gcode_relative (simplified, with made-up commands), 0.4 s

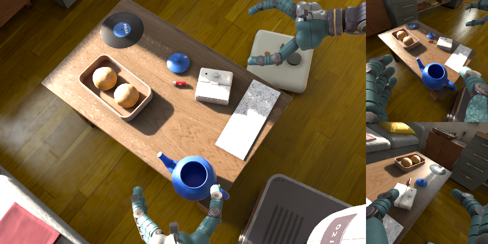R 588 -555 739, 88 27 -40, 39 -88 27, 149, tips 0 -95 233, 37 164 206, 0 82 235, -37 164 206. L 573 72 779, 45 -72 -53, -84 -55 3, 186, tips 0 109 233, 37 -105 235, 0 -105 235, -37 -105 235. Camera 459 159 1727, 20 -29 -93, -89 -44 -5

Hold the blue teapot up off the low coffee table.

T1 G91 G1 X57.2 Y27.5 Z-22.5 A2.8 B3.7 C-5.5 S118.0
T1 M100 (thumb) 0.0 10.5 -0.4
T1 M100 (middle) 0.0 -13.9 0.0
T2 G91 G1 X-24.2 Y-21.2 Z-21.8 A1.1 B0.4 C9.1 S188.5
T2 M100 (thumb) 0.0 3.5 -2.4
T2 M100 (index) 0.0 -2.9 -0.7
T2 M100 (middle) 0.0 -2.9 -0.7
T2 M100 (ring) 0.0 -2.9 -0.7
